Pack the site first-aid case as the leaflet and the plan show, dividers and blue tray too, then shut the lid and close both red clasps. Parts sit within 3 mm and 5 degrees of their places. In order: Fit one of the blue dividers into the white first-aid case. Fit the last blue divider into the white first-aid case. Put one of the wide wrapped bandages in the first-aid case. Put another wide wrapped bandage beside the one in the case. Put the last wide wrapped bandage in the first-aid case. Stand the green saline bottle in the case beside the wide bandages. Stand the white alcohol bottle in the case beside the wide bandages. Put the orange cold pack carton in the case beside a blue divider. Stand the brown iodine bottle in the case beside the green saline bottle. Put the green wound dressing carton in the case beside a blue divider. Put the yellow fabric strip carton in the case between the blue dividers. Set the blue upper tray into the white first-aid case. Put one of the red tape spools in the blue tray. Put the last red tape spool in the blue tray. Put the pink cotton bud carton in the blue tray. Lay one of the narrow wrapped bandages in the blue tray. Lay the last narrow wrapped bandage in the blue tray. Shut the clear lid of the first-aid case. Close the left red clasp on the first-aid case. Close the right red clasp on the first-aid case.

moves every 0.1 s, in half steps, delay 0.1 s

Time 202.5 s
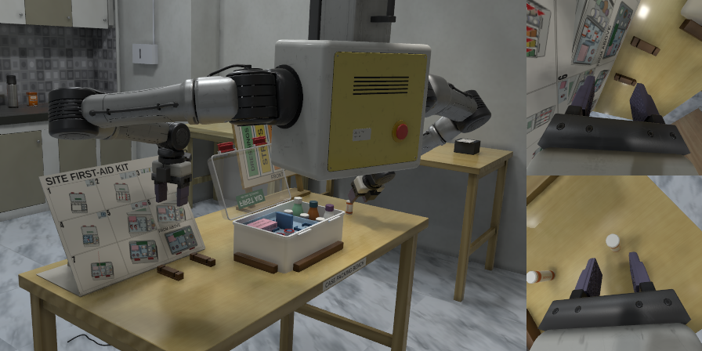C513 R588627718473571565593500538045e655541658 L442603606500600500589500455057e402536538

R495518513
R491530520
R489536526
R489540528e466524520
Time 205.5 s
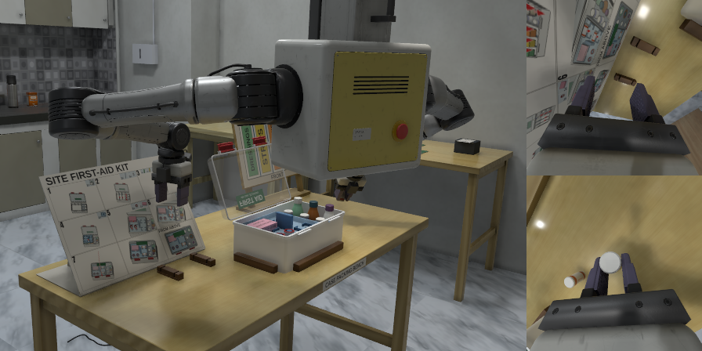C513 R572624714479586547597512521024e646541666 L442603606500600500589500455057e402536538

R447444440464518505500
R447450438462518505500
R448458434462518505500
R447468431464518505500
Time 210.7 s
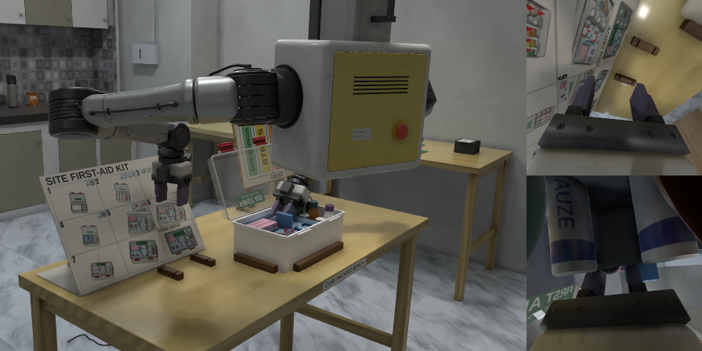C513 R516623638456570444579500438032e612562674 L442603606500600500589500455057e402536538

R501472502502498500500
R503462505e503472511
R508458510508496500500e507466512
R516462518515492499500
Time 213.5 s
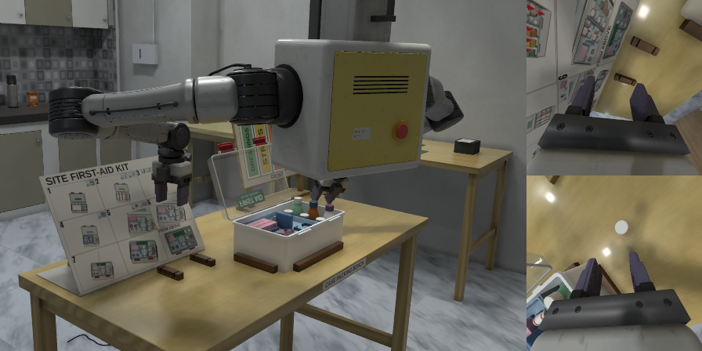C513 R552622688466584541589515543045e639543669 L442603606500600500589500455057e402536538

R514520520531482499500
R512518517527484500500
R507512512521488499500
R504508507513492499500
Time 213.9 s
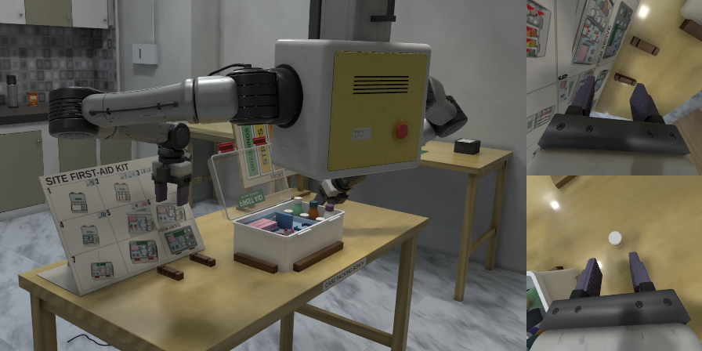C513 R555626692459574554582504557045e642547667 L442603606500600500589500455057e402536538

R501504504
R501500502502500500500
hold
hold
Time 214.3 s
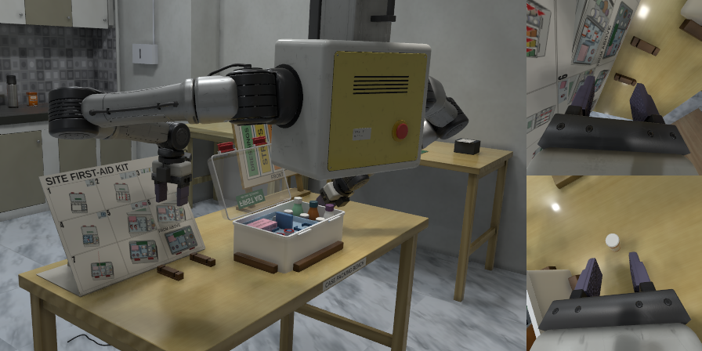C513 R555627693458571557580500560045e642548667 L442603606500600500589500455057e402536538

hold
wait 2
R497508505500500500494
R491518510
R485530517
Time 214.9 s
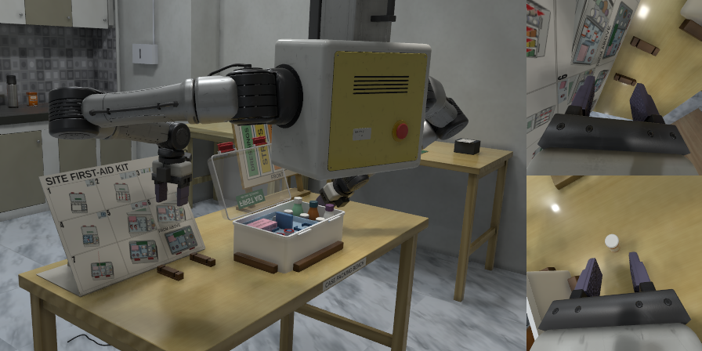C513 R555628693458571557580500560045e642548667 L442603606500600500589500455057e402536538

R482538522
R482542524e468520513
R482540524e466520512
R485532521e473518508
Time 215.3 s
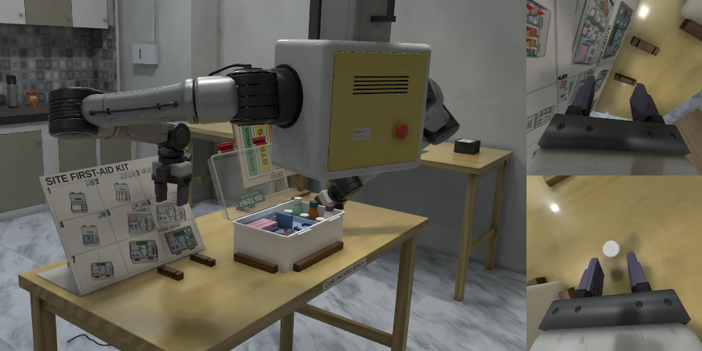C513 R551636698458571557580500560039e636552668 L442603606500600500589500455057e402536538

R488526516e478516505
R492516508
R495510505
R499506504
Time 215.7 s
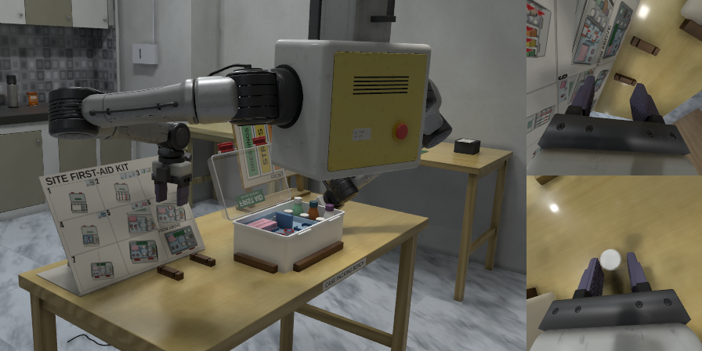C513 R549640701458571557580500560039e631556670 L442603606500600500589500455057e402536538

hold
R500500500
R500498500500500500461
hold
R500500500
hold
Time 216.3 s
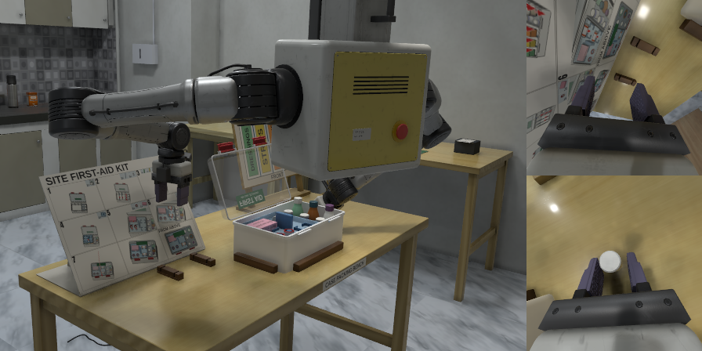C513 R549641701458571557580500560039e631556670 L442603606500600500589500455057e402536538

hold
hold
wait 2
R500496500
R500488498
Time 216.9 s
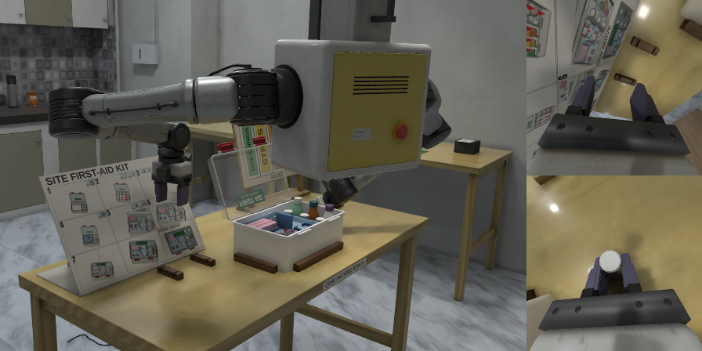C513 R549641701458571557580500560024e631556670 L442603606500600500589500455057e402536538

R499476496494502501500
R496466491487506501500
R491456485482512500500
R489450479475516500500
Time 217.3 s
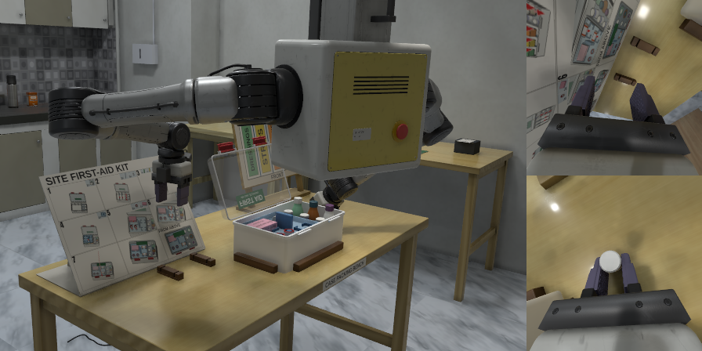C513 R548636700459573554581503558024e632553670 L442603606500600500589500455057e402536538

R488446474469518501500
R486444472465520500500e499456514
R486442472465520500500e495460513
R484442471465520500500e495462511
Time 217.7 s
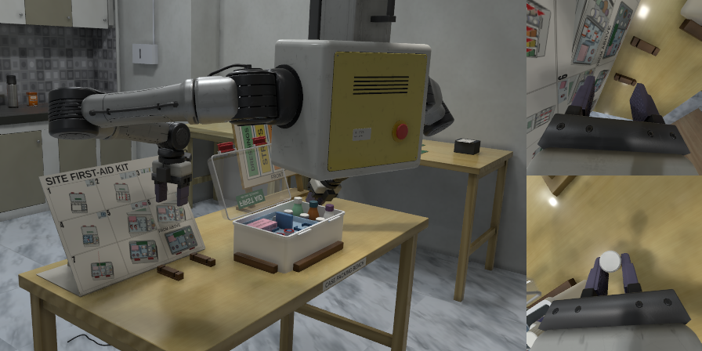C513 R546626695465583543588514546024e633546673 L442603606500600500589500455057e402536538

R485442469465520500500e496466509
R485442469465522500500e494470509
R487446468465522500500e494474507
R486450466465520500500
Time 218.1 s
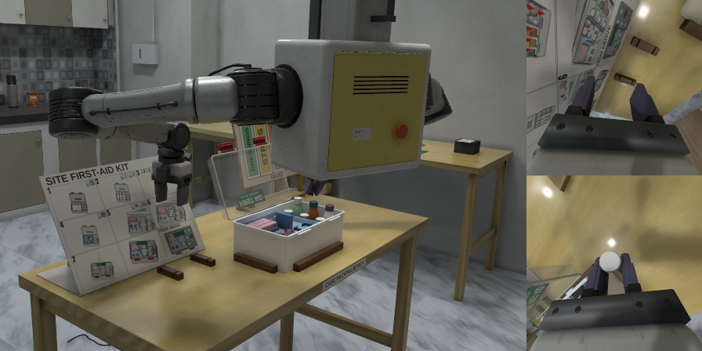C513 R543613689470592526593523527024e632538675 L442603606500600500589500455057e402536538

R487460460465520500500
R488474450465520500500
R490486442467522500500
R491496436467522500500
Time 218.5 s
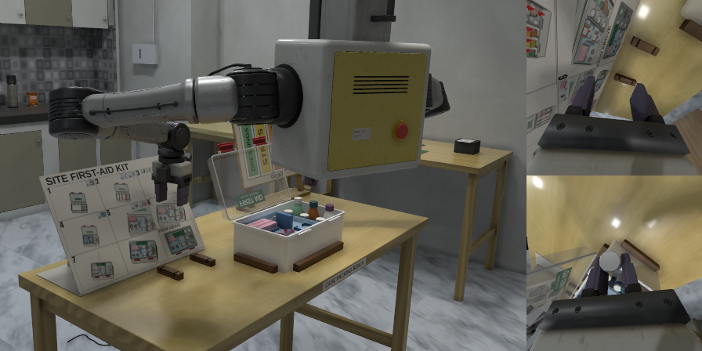C513 R540605680473596507596527507024e631535676 L442603606500600500589500455057e402536538

R494500433465520500500
R494502431465520500500
R492502432465522500500
R490500432465522502500
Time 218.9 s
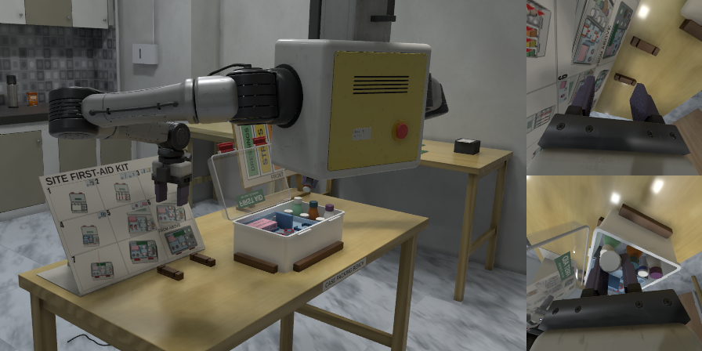C513 R539604667473595488596526486024e630537676 L442603606500600500589500455057e402536538

R492500432465522502500e498508500
R492502432465520500500
R490508432467520500500
R489516429467520502500
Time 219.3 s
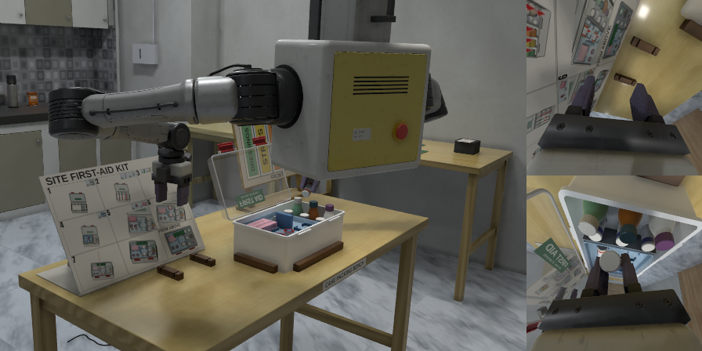C513 R537605652469590469592520465024e629539676 L442603606500600500589500455057e402536538

R490528425467520502500
R488536425465520500500
R487540429467518500500
R487540437471516501500
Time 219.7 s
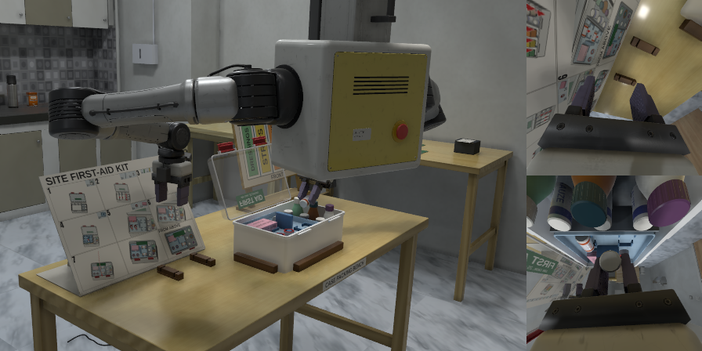C513 R535610637463580453585509449024e628546675 L442603606500600500589500455057e402536538

R492536451477514501500
R494528466485510501500
R498520485
R499512496498502501500
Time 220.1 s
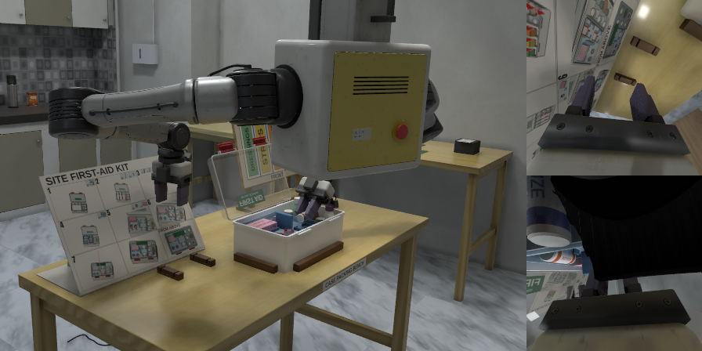C513 R533617626458572444580500440024e626554673 L442603606500600500589500455057e402536538

hold
hold
hold
hold
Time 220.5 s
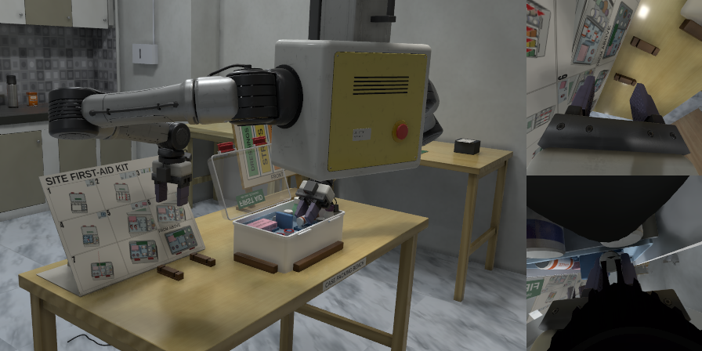C513 R532619626457571444579500439024e625556672 L442603606500600500589500455057e402536538

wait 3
R500502500
hold
R500506498
R500508498
R500512500
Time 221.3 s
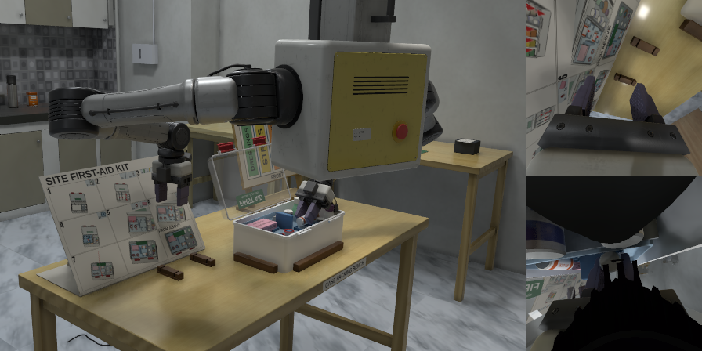C513 R533619626457571444579500439024e625556672 L442603606500600500589500455057e402536538

R500512500
R500512500
R500510500e493500502
R500508500
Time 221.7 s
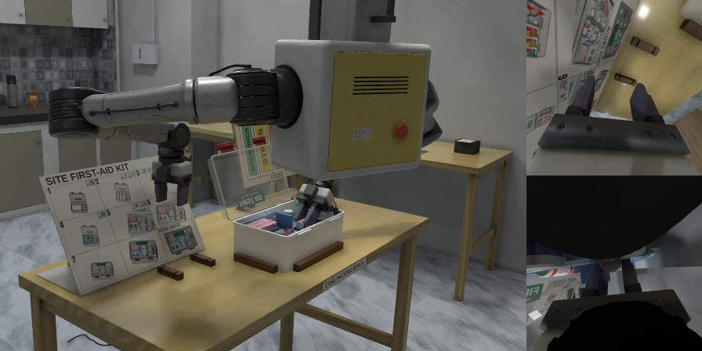C513 R532622626457571444579500439024e625557672 L442603606500600500589500455057e402536538

hold
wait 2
R500502500500500500510
R500502500500500500508
hold
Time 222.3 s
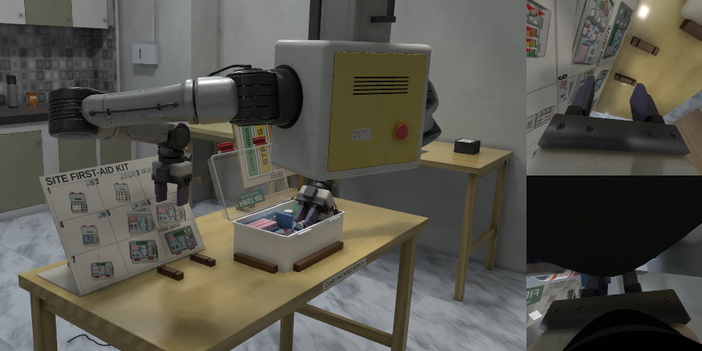C513 R532623626457571444579500439024e624557673 L442603606500600500589500455057e402536538

hold
hold
hold
hold
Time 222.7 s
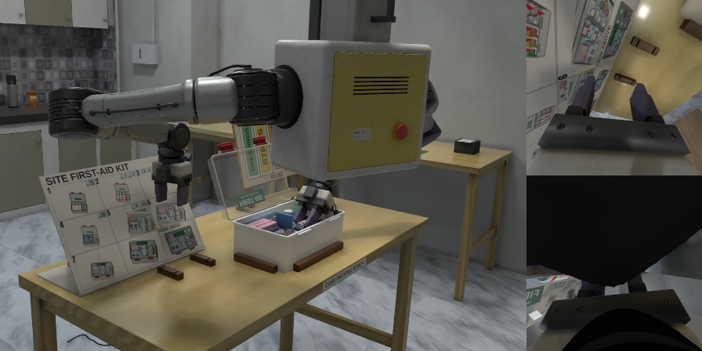C513 R532623626457571444579500439032e624557672 L442603606500600500589500455057e402536538

hold
R500496500 L500498500e500492502
R500488500e500488500 L500488500e500482502
R500476502e500476500 L500476500e500472500
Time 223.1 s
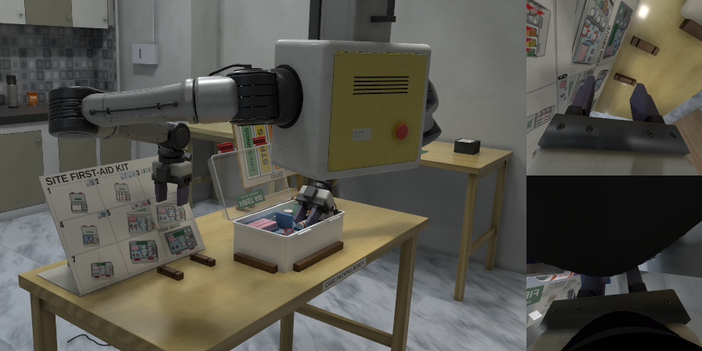C513 R532622626457571444579500439032e624557672 L442603606500600500589500455057e402536538

R500464502e500464500 L500464500e500464500
R500454500e500456500 L500454500e500456498
R500444500e502450500 L500444502e499450498
R500446500e502450500 L500444500e499450498
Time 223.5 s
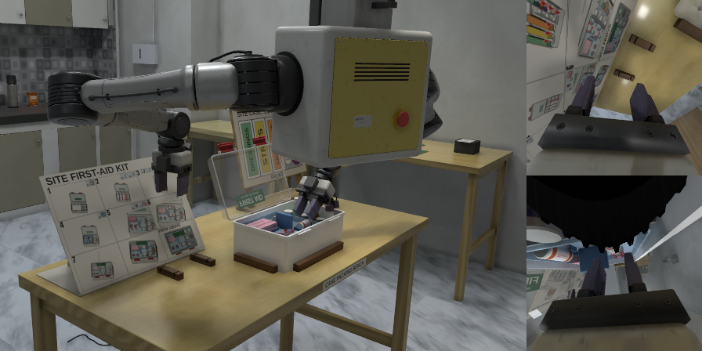C513 R532614626457571444579500439032e624550673 L442595605500600500589500455057e402529538

R500454500e500454500 L500452500e500454500
R500454500e500454500 L500454500e500454500
R500454500e500454500 L500456500e500454500
R500454500e500454500 L500454502e500454500
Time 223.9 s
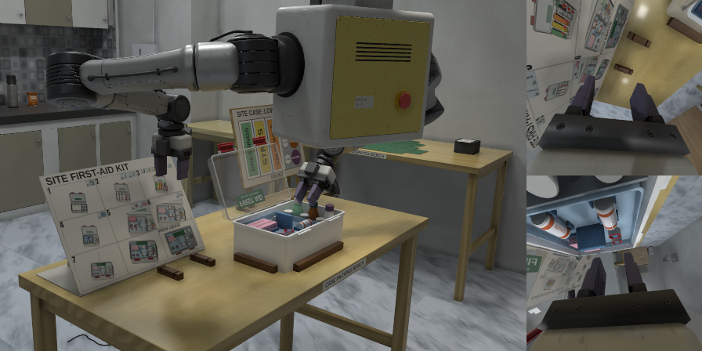C513 R532603626457571444579500439032e625540673 L442584606500600500589500455057e402519538

R500456500e498456500 L500456500e500456500
R500458500e498456500 L500458500e500456500
R500456500e498454500 L500456500e500454500
R500452500e500452500 L500452500e500452500
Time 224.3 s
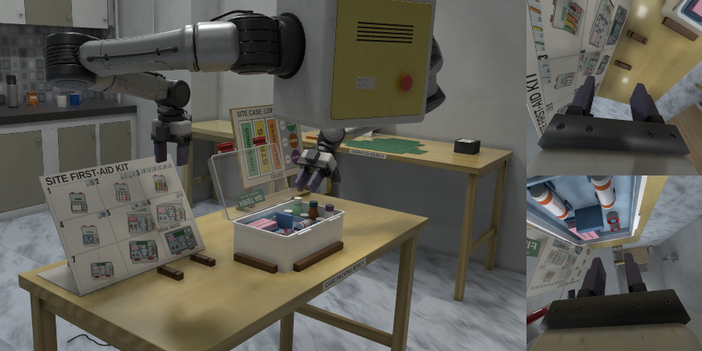C513 R532594626457571444579500439032e625530673 L442575606500600500589500455057e402509538

R500452500e500452500 L500450500e500452500
R500452500e500454500 L500452500e500452500
R500458500e500456500 L500458500e500456500
R500464500e498460500 L500466500e500460500
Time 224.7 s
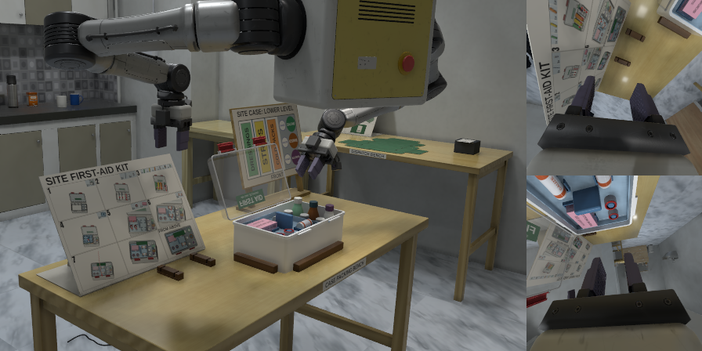C513 R532584626457571444579500439032e625521673 L442565606500600500589500455057e402499538

R500476500e496468499 L500476500e502468500
L500488500
hold
hold
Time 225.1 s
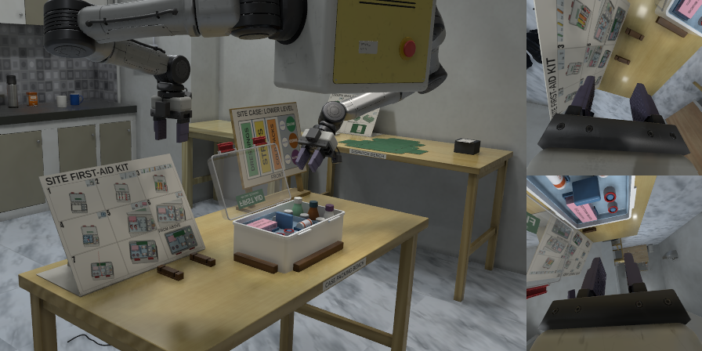C513 R532580626457571444579500439032e624514672 L442561606500600500589500455057e402493538

hold
hold
R491492504499500498500
R478486507
R457476514497498495500
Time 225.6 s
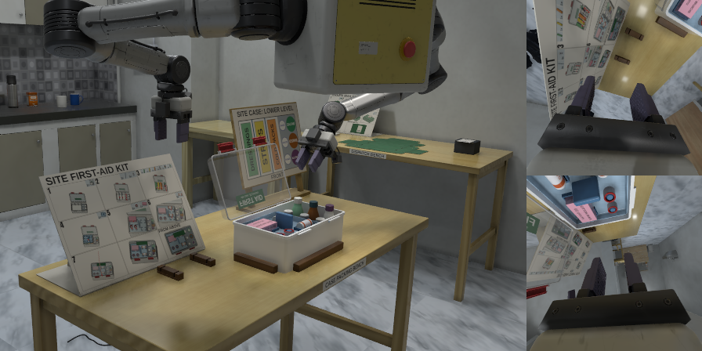C513 R532580626457571444579499439032e624514673 L442561606500600500589500455057e402493538

R440468518494500492500
R424458524492500490500
R415454526491500487500
R408450529491500487500
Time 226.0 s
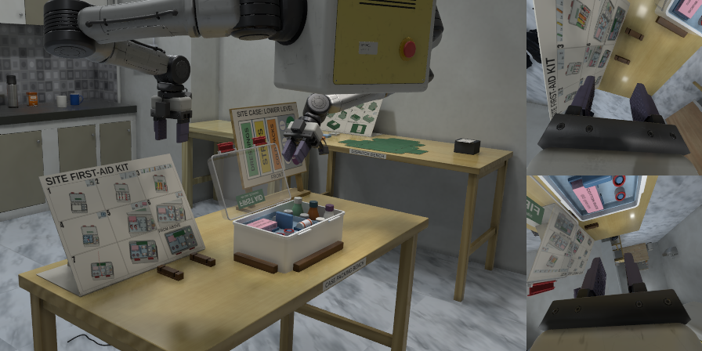C513 R521574630461571441579493439032e613514676 L442561606500600500589500455057e402493538

R406450528490500489500 L500500500
R408450529490500489500
R408454529490500489528e407482508
R407466533492500490500
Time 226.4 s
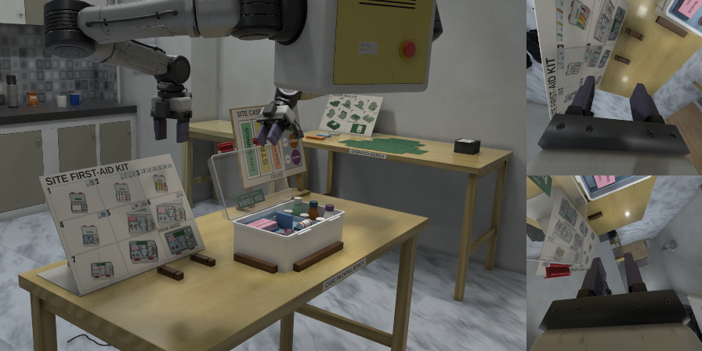C513 R502564635467569436578482440032e595512679 L442561606499600500589500455057e402493538

R409480535496500493500
R413498534497500495500
R420516534499500498500
R437534528
